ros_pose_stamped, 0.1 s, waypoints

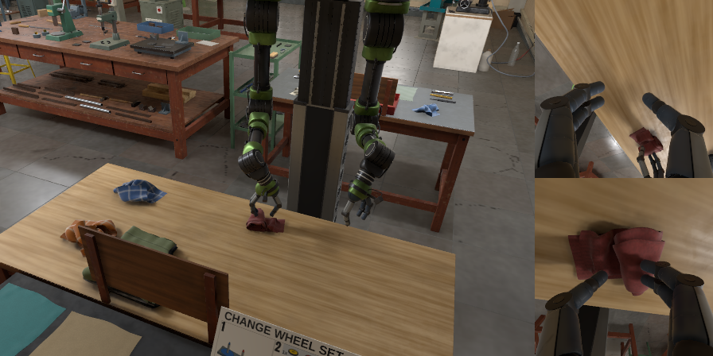R 366 -78 855, 3 -7 -100, 35 -93 8, 45, tips 0 -31 145, 12 31 146, -12 31 146. L 416 275 973, 0 0 -100, 87 -50 0, 52, tips 0 35 145, 12 -34 146, -12 -35 146. Base. Camera 1589 392 1832, -79 -30 -53, -37 93 3
right_pose: {position: {x: 0.3665, y: -0.0784, z: 0.8554}, orientation: {x: 0.984, y: 0.177, z: 0.007, w: 0.038}}
right_gripper: {position: 0.0449}
right_thumb: {thumb_x: 0.0000, thumb_y: -0.0314, thumb_z: 0.1453}
right_index: {index_x: 0.0115, index_y: 0.0305, index_z: 0.1464}
right_middle: {middle_x: -0.0115, middle_y: 0.0308, middle_z: 0.1464}
left_pose: {position: {x: 0.4164, y: 0.2746, z: 0.9729}, orientation: {x: 0.865, y: 0.502, z: -0.001, w: 0.000}}
left_gripper: {position: 0.0522}
left_thumb: {thumb_x: 0.0000, thumb_y: 0.0349, thumb_z: 0.1454}
left_index: {index_x: 0.0115, index_y: -0.0342, index_z: 0.1464}
left_middle: {middle_x: -0.0115, middle_y: -0.0346, middle_z: 0.1462}
base: {forward: 0.0000, left: 0.0000, turn_left: 0.000}

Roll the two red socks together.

right_pose: {position: {x: 0.3670, y: -0.0814, z: 0.8697}, orientation: {x: 0.984, y: 0.176, z: 0.006, w: 0.038}}
right_gripper: {position: 0.0458}
right_index: {index_x: 0.0115, index_y: 0.0308, index_z: 0.1464}
right_middle: {middle_x: -0.0115, middle_y: 0.0302, middle_z: 0.1473}
left_pose: {position: {x: 0.4160, y: 0.2751, z: 0.9730}, orientation: {x: 0.867, y: 0.499, z: 0.000, w: -0.002}}
left_gripper: {position: 0.0521}
left_thumb: {thumb_x: 0.0000, thumb_y: 0.0348, thumb_z: 0.1456}
left_index: {index_x: 0.0115, index_y: -0.0351, index_z: 0.1462}
left_middle: {middle_x: -0.0115, middle_y: -0.0351, middle_z: 0.1462}
base: {forward: -0.0002, left: 0.0008, turn_left: 0.000}
